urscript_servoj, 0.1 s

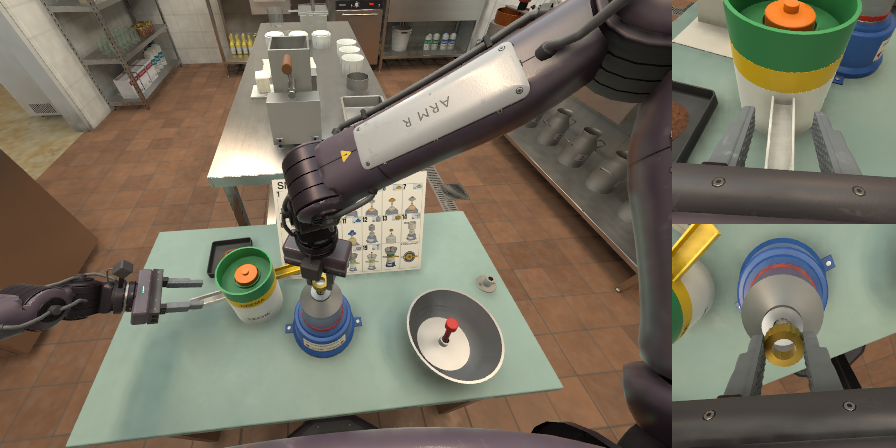R joints 129 4 -127 110 -46 26 -146, 401 3 242, -1 0 -100, -35 -94 0, 31. L joints 81 77 -123 89 -11 49 44, 454 299 128, 22 -84 -50, -97 -25 0, 48. Torso joints 749. Base. Camera 134 -3 717, 66 -6 -75, -9 -100 0
servoj([2.2517, 0.0718, -2.2220, 1.9244, -0.7987, 0.4578, -2.5485]) # right
rq_move(184) # right
servoj([1.4194, 1.3441, -2.1546, 1.5600, -0.1900, 0.8603, 0.7698]) # left
rq_move(144) # left
set_torso([0.749])
set_base([0.000, 0.000, 0.0000])

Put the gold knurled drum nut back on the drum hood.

servoj([2.2531, 0.0641, -2.2351, 1.9273, -0.7767, 0.4432, -2.6267]) # right
rq_move(255) # right
servoj([1.4200, 1.3449, -2.1548, 1.5614, -0.1905, 0.8597, 0.7691]) # left
set_base([0.000, 0.000, 0.0001])
